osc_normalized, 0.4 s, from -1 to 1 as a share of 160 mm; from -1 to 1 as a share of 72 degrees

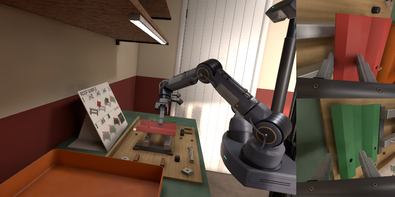R 520 -327 83, 0 63 -78, 0 78 63, 50. L 504 -1 108, 0 62 -78, 1 78 62, 40. Base. Camera 428 1059 439, 14 -97 -19, -98 -16 9

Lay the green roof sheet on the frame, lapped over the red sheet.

[0.000, 0.000, 0.000, 0.000, 0.000, 0.000, 0.09, 0.005, -0.003, -0.030, 0.000, 0.000, 0.000, 0.45, 0.000, 0.000, 0.000]
